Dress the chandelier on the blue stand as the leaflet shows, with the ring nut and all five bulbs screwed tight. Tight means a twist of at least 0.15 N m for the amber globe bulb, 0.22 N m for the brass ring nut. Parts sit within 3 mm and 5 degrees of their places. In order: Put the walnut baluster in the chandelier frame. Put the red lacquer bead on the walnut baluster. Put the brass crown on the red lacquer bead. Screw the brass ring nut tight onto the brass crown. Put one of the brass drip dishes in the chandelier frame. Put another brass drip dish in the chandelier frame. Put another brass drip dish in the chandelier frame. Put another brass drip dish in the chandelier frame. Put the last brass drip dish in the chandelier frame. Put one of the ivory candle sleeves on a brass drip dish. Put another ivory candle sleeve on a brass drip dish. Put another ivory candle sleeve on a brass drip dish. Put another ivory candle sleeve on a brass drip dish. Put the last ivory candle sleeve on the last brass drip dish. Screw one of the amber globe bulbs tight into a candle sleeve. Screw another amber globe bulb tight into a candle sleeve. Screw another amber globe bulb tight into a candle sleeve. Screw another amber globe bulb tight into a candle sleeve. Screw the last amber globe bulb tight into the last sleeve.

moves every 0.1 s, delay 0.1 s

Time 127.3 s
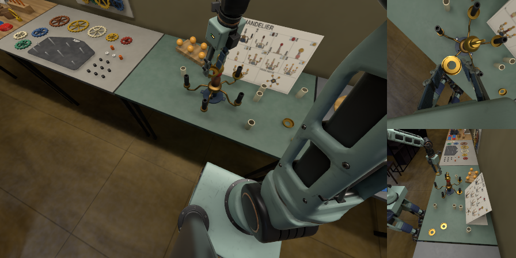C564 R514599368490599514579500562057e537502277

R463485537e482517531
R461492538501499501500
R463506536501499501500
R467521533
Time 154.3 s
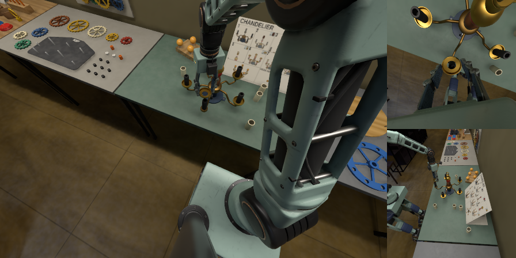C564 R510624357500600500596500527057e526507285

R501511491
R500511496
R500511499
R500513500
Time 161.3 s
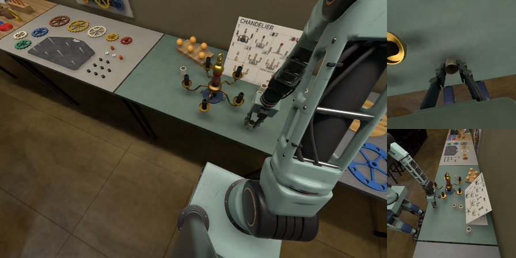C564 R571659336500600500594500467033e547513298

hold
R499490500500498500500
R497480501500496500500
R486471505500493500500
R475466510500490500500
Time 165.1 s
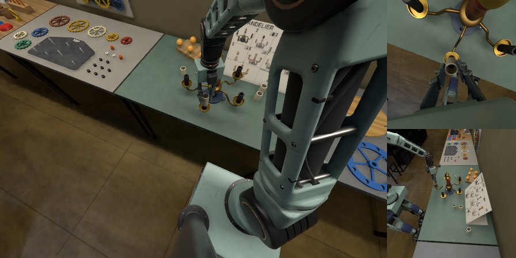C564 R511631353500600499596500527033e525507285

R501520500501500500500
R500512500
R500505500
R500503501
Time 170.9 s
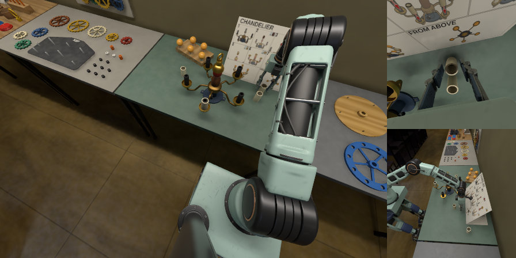C564 R598659396500600500595500467044e562550326

hold
hold
hold
R500500500500500500494
hold
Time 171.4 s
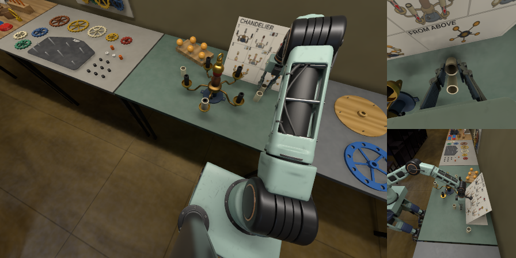C564 R598659396500600500595500467033e562550326

hold
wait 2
R500491500e495496500
R500480500500498500500e494490497
R497466498500496500500e495481492
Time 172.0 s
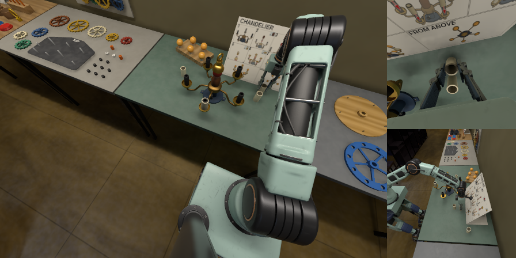C564 R598658396500600500595500467033e561550326

R494456496499495500500
R487451492499495500500
R481453488499495500500
R473458483500495500500
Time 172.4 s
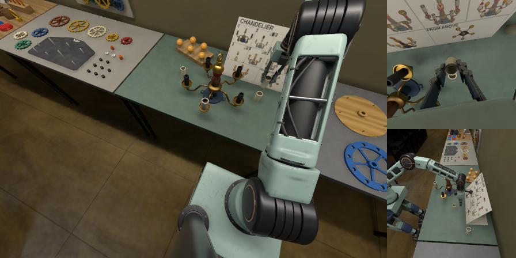C564 R595640394500600500597500474033e558539321

R467466478499495500500
R461473475499495500500
R458479473499495500500
R456485472499494501500
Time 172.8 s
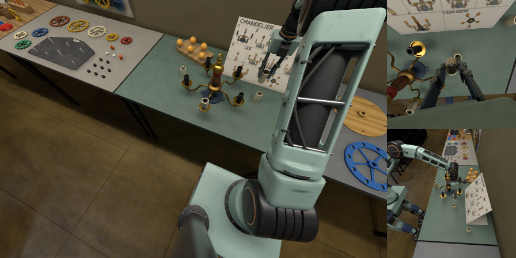C564 R581624385501600501598500481033e549522309

R457488473499494501500
R461490475499496500500
R466491478499496500500
R476494485
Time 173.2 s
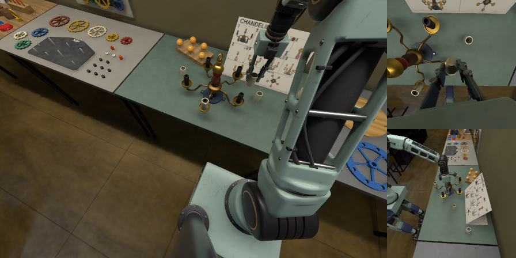C564 R565619374500600501599500489033e541511295

R485497491499498501500
R492499496
hold
hold
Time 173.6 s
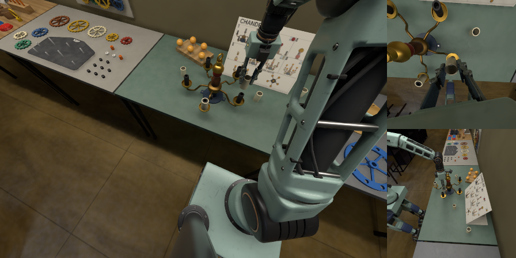C564 R556617368500600500600500493033e539508290

R501500500
hold
hold
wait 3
R499507494
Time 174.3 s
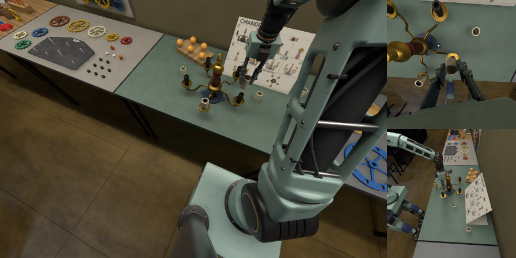C564 R556617368500600500600500492033e539508291

R499513489
R499515490
R500514493
R500513496
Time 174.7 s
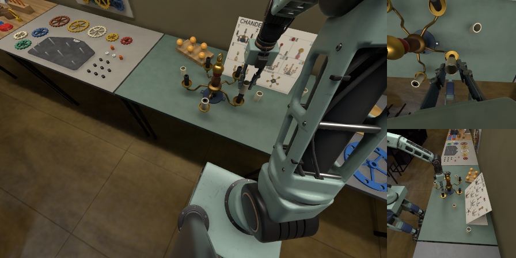C564 R555622364500600500600500492033e539508290

R500513498
R500517500
R500522501
R500526500e496509513
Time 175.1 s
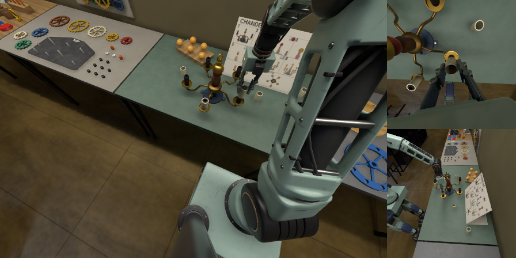C564 R556629364500600500600500492033e539509292

R500525500
R500519500
R501512500
R500506500
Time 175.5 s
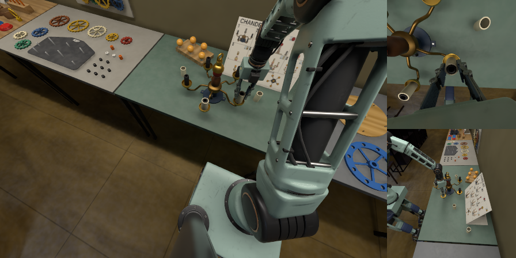C564 R556638364500600500600500493033e538513297

R500502500
hold
hold
R500502500500500500523
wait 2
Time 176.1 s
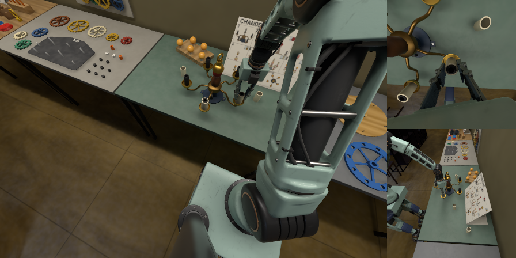C564 R556639364500600501600500493034e538513298

hold
hold
hold
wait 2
R500490500500501500500
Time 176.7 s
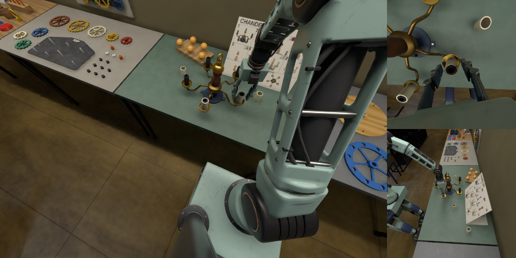C564 R556639364500600500600500493056e538513298

R501482502500503500504
R505478510500504500500
R511482520499504500500
R519490532499505500500
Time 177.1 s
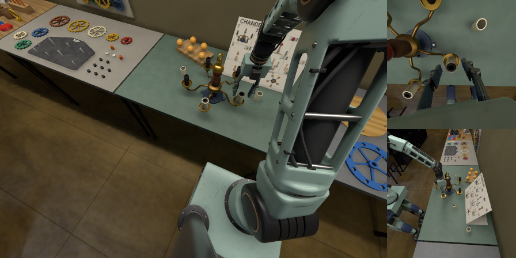C564 R556633365500600501599500489060e538512296

R527498538500506500500
R537502534500507500500
R545503524501507500500
R548506511501507500500
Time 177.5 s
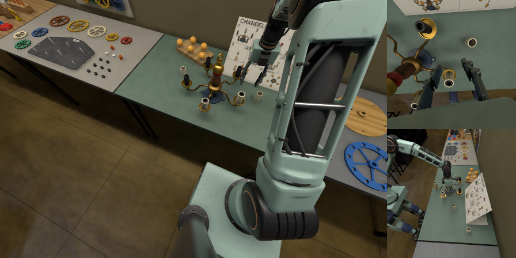C564 R565630378500600499598500482060e543520307

R547510501501506500500
R536520497501506499500
R521527498501505499500
R509525499500503499500
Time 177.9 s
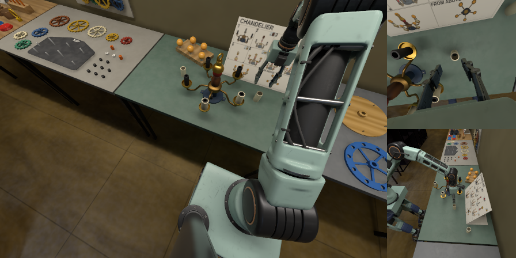C564 R587636383500600500596500471060e552527312

R503518499500502500500
R501509500
R500502500
hold
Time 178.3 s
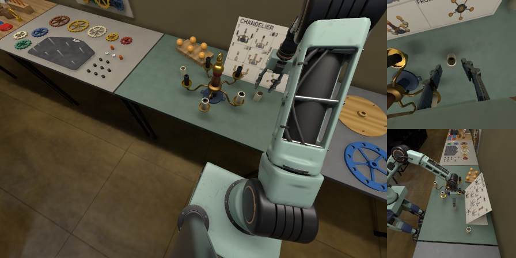C564 R589644382500600500595500467060e554530315

hold
hold
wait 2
R500509500
R500518500
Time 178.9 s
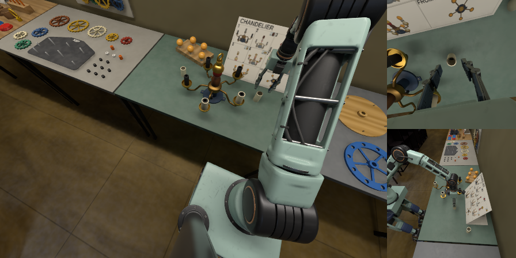C564 R589644382500600500595500467060e554530315

R500527500
R499531500
R500526500501501499500e498512509
R500517500
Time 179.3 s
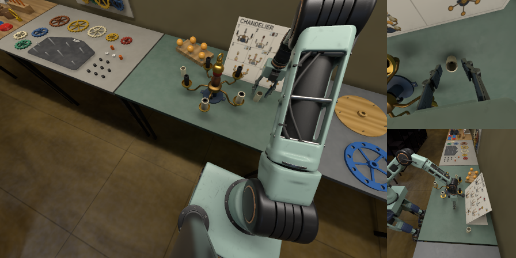C564 R589656382500600500594500467060e555535319

R500507500
R500502500
hold
R500500500500500500468
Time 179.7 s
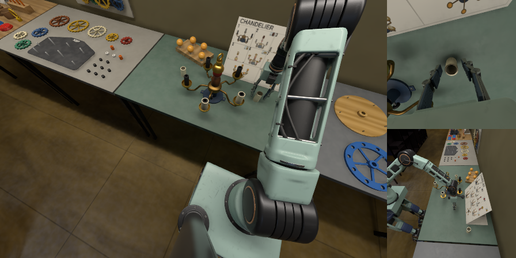C564 R589659382501600500594500467060e554537320

R500500500
hold
hold
hold
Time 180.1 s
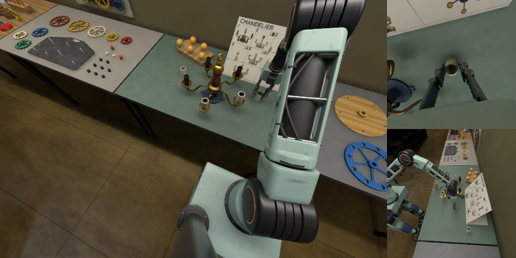C564 R589659382501600500594499467034e554537320

hold
hold
R500500500500500500493
R500500500500500500504
hold
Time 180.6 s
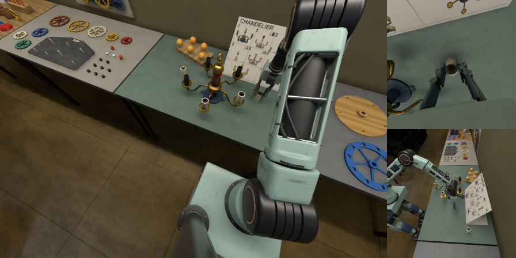C564 R589659382501600500594499467033e554537320

hold
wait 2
R500491500
R500480499
R498467498
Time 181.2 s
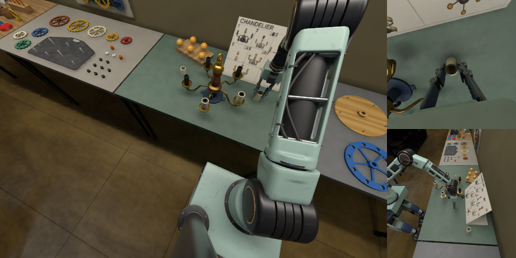C564 R589656382501600501594500467033e554536319

R497458496
R495452492
R492451488
R489452483
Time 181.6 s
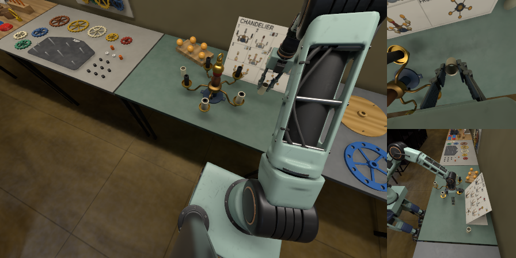C564 R587638380501600501594500467033e551527312

R487455480
R486461480
R488469482
R491478487
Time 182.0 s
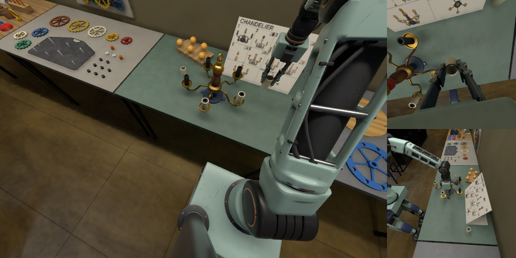C564 R582619371501600501594499467033e547514300

R494486491499500501500
R497494496
hold
hold
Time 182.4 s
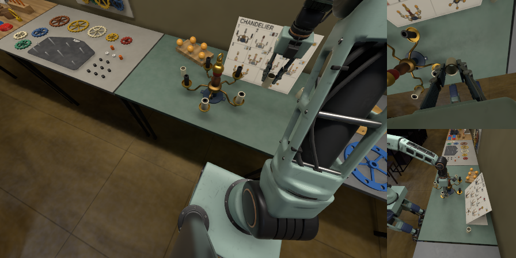C564 R580614368500600500594500467033e546510294

hold
hold
B502502500
B506506500
B512513500
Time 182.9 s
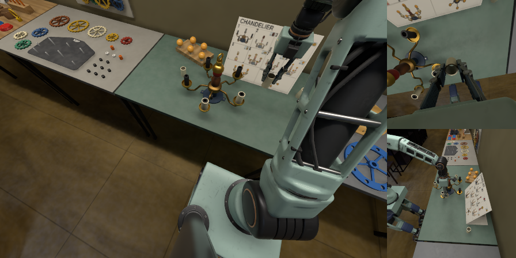C564 R580614368500600500594500467033e546510294

B519520500
B524525500
B528529500
B530532500
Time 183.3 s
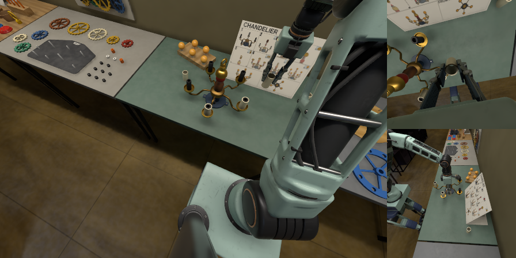C564 R580614368500600501594500467033e546510294

B531534500
B531533500
B531532500
B528529500
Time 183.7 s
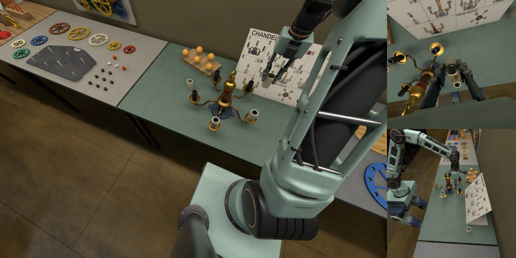C564 R580614368500600500594500467033e546510294

B524526500
B518520500
B513514500
B507508500
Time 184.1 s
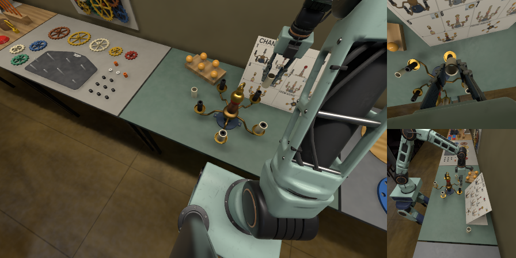C564 R580614368500600500594500467033e546510294

hold
hold
hold
hold
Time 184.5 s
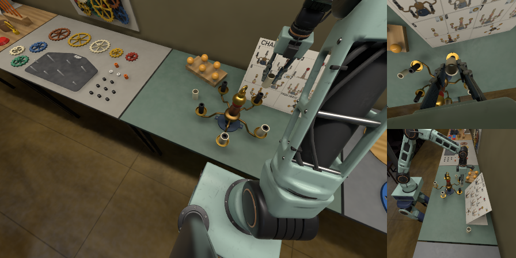C564 R580614368500600500594500467033e546510294

hold
hold
R499505499
R497509498500499500500
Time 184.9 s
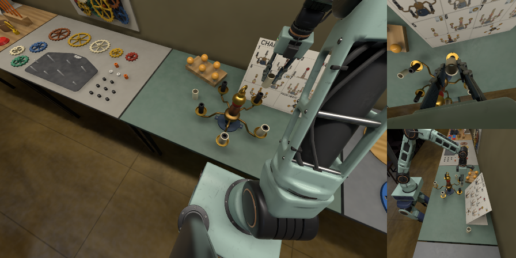C564 R580614368500600500594500467033e546510294

hold
hold
R500500500
hold
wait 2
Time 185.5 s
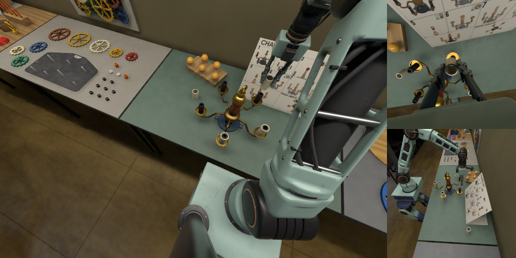C564 R579616367500600500595500467033e546510294

hold
hold
hold
hold
hold
hold
R500500499
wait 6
R499507496
R498514491
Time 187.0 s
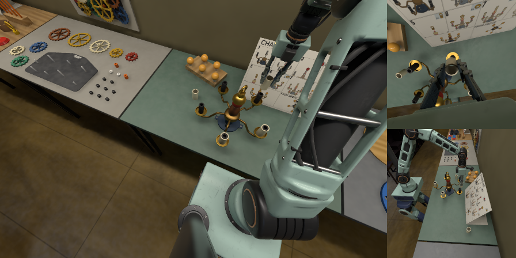C564 R579616367500600500595500467033e546510294

R499516492
R499514495
R500513497
R500512499
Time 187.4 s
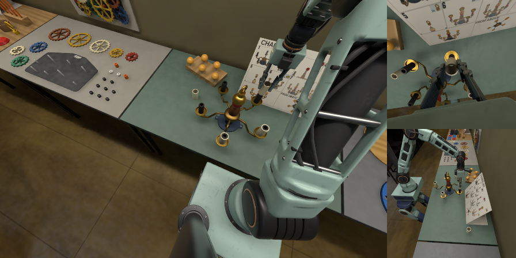C564 R579623364500600500595500467033e546510294

R500517500
R500523500
R501526499
R500524500
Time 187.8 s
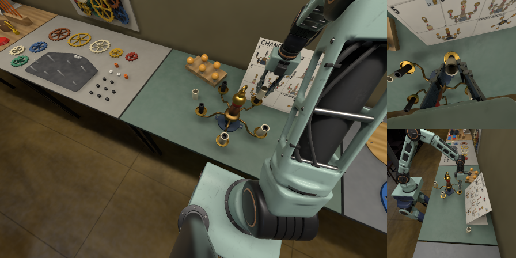C564 R579630364500600500595500467033e547513298

R500519500
R500512500
R500506499
hold
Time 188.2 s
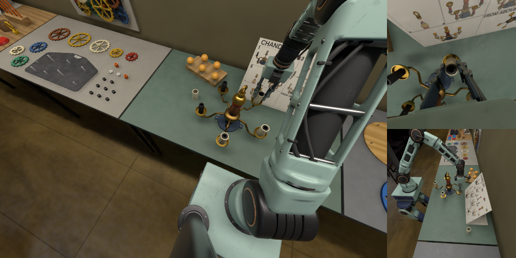C564 R579639364500600500595500467033e547516301

hold
R500502500499500500523
hold
hold
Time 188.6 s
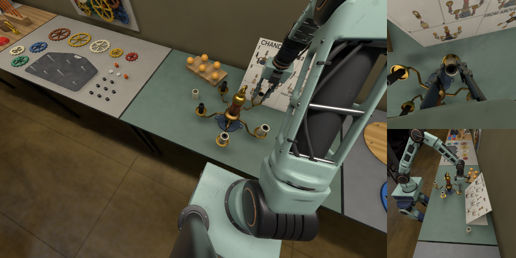C564 R579639364500600500595500467034e547516302

hold
hold
hold
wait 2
R500490500500503500500
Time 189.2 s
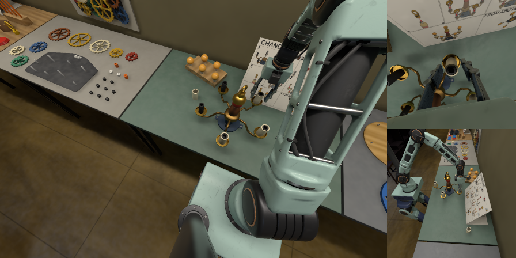C564 R579639364500600500595500467057e547516302

R502480500500506500504
R508470498500510500500
R517467496500513500500
R531473493500515500500
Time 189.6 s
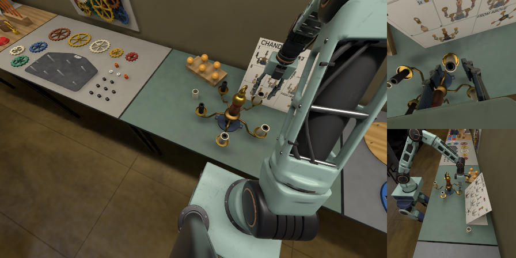C564 R580632364500600500591500459061e547513298

R544485490500516500500
R551496489500517501500
R553499488500517501500
R553500488500517500500e518511510
